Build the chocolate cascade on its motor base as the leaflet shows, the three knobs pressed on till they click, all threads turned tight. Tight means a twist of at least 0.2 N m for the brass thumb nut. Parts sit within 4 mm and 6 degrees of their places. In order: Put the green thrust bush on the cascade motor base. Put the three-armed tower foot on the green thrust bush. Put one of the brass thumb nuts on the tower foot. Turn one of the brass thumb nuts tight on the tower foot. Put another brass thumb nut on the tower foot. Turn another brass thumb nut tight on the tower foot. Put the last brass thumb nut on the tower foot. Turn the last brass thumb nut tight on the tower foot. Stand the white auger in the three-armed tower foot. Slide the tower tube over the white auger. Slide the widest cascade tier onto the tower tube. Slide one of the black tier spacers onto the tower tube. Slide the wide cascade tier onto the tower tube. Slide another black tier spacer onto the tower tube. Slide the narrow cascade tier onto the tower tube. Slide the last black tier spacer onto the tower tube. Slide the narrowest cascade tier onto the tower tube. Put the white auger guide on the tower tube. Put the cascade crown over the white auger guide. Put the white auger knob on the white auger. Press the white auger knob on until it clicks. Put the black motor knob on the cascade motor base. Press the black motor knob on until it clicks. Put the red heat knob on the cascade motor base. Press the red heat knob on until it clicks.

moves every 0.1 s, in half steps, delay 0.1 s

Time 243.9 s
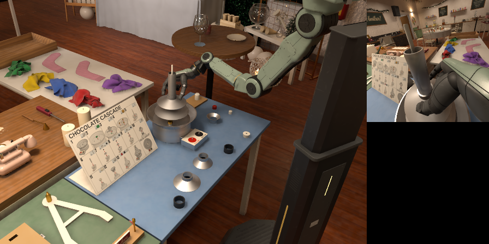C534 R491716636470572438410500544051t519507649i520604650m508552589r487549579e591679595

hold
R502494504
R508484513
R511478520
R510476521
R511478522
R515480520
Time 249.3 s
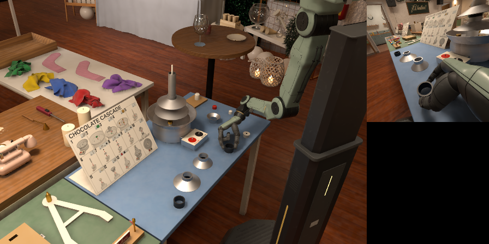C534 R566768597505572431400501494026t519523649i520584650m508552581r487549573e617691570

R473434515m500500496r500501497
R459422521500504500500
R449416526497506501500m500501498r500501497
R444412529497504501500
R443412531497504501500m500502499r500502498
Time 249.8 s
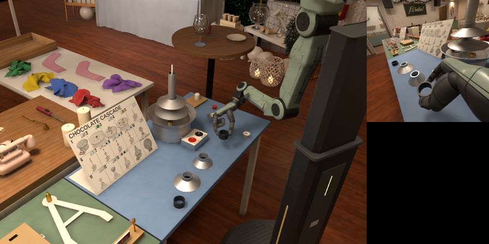C534 R554745603502572431400501497027t519523649i520584650m508553577r487551568e616691570

R443412531499506502500
R443410531
R446410529497504501500
R446410529497504501500
R449410528500504500500
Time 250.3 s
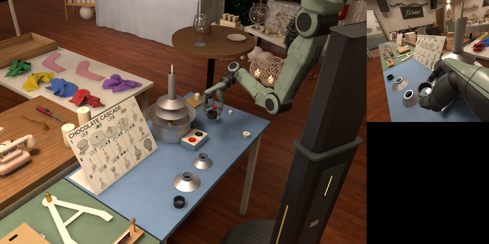C534 R539721611500572431400501501028t519523649i520584650m508554576r487552567e610688579

R450408527500504500500
R450408527499504502500
R450406527499504502500
R450406527
R450410527
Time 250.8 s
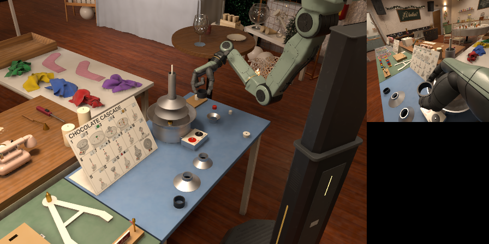C534 R525695619497572431400501504028t519523649i520584650m508554576r487552567e600683591

R446410529499504502500
R444412529
R438418530500504500500
R434422533500504500500
R429428536500504500500
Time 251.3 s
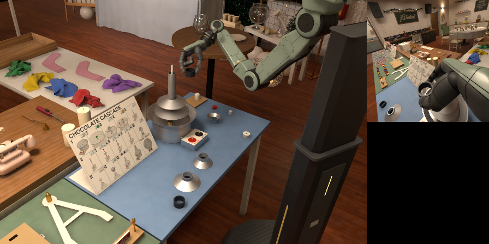C534 R508671627496572431400501507028t519523649i520584650m508554576r487552567e586671606

R426438537500504500500
R432456536499506502500
R441478530
R459506521502504501500
R478530511502504501500
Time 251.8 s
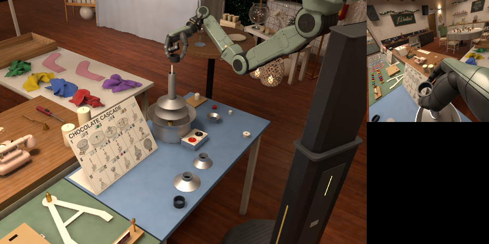C534 R492661635494571430400501509028t519523649i520584650m508554576r487552567e576659614

R492548504
R500558500
R503554499
R500542500
R500522500
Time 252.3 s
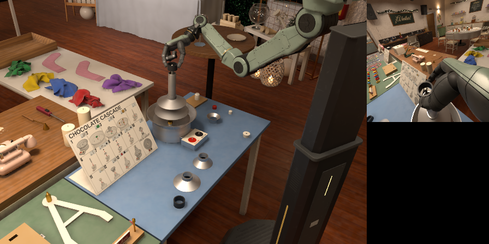C534 R490675636493572431401500511028t519523649i520584650m508554576r487552567e577661612

hold
hold
hold
R500502500
R500506500501500498500
R500508500
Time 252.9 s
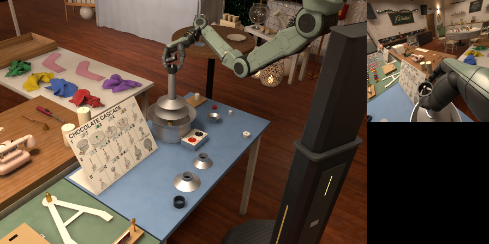C534 R490677636493572431401500511028t519523649i520584650m508554576r487552567e577662612

R500508500
R500510500
R500510500
R500510500
R500508500
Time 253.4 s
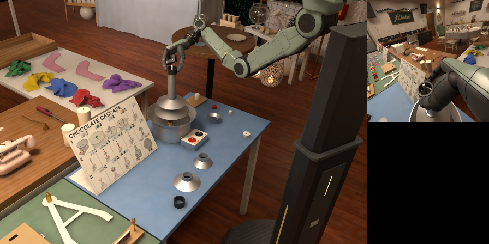C534 R490679636493572431401501511028t519523649i520584650m508554576r487552567e577662611

R500508500
hold
hold
hold
R501520498
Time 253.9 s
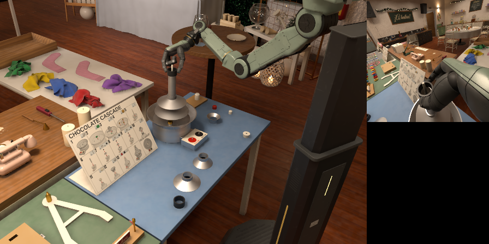C534 R490681636493572431401501511028t519523649i520584650m508554576r487552567e577663611

R501544498501500498500
R500562500
R499572502
R500578500
R500574500
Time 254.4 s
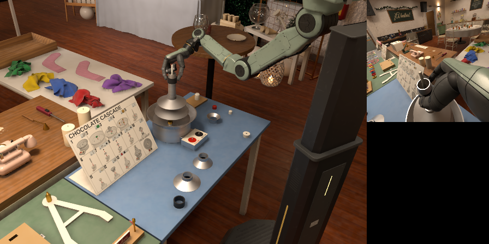C534 R490695636494572431401502511028t519523649i520584650m508554576r487552567e578664609

R500562500
R503550499
R503534499
R500520500
R499508502
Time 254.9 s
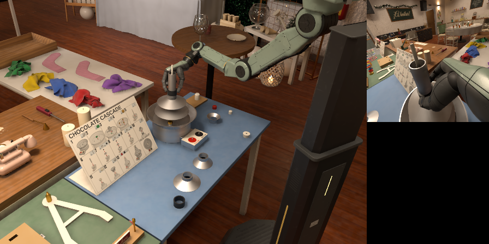C534 R490709636494572431401502511028t519523649i520584650m508554576r487552567e578665609

R500502500
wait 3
Rt500509499i501492499
Rt499500500i500499500
Rt500499500i500501500
hold
Rt500499500i500501500
hold
Rt500495500i500505500m500500501r500500501
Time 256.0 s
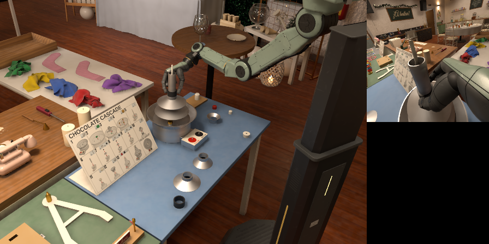C534 R490710636494572431401502511031t519520649i520587650m508554576r487552567e579665609

Rt500493500i500510500m500499506r500498505
Rt500491500i500512500m500500507r500498506
Rt501490500i500512500m500500507r500499506
Ri500509500m499500506r500499506
Rt500497500m499499506r500499506
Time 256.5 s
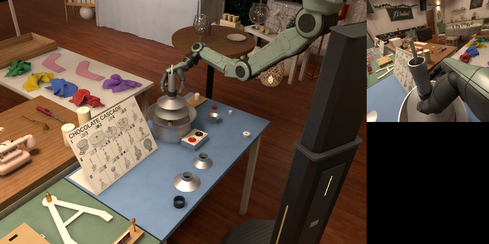C534 R490710636494572431401502511049t520509649i520601650m508554584r487550574e578665609

Rr500498505
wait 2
Rm500500501
R501494506
R502484516
R503476521
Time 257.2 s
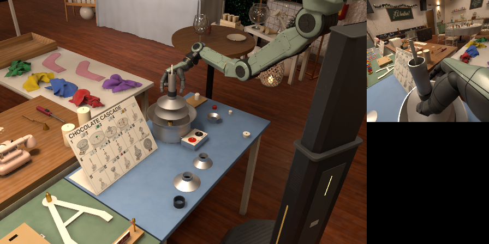C534 R490710637494573431401502511052t519508649i520605650m507553589r487548580e578664609

R501474523
R502474526
R506474526
R521478526
R541486528500504500500
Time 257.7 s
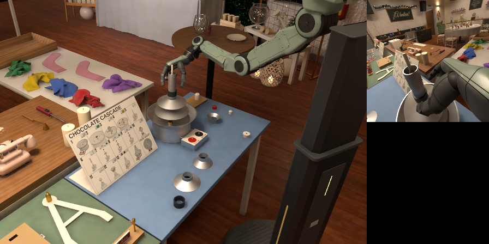C534 R492702644494573431401502511052t519508649i520605650m507553590r487548580e578660615

R565502518500506500500
R587516504499506502500
R590528479499504502500
R578536454500504500500
R556540432
